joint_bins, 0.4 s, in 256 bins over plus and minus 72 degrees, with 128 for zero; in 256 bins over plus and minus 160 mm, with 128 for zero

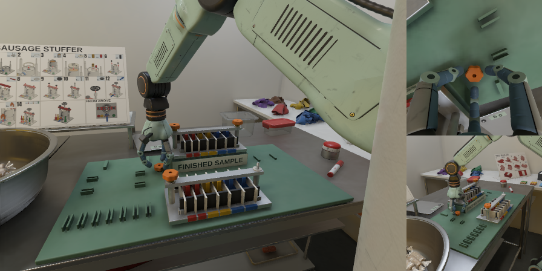R joints -17 41 80 -3 51 -8, 549 167 905, 0 0 -100, 89 45 0, 47, tips 0 -31 147, 27 16 147, -27 16 146. Torso joints 275. Base. Camera -62 267 1225, 86 -36 -35, -38 -92 2

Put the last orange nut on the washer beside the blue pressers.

128 130 128 128 126 128 84 128 128 128 128 128 128 128 128 128 128 128 128 128
